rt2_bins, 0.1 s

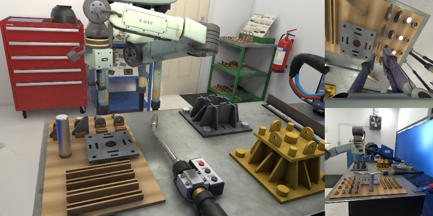R 561 -223 153, 0 0 -100, -96 -29 0, 20. Base. Camera 1265 -314 432, -84 36 -40, 36 93 8

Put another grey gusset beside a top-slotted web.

0 129 115 124 127 128 109 213 128 128 128
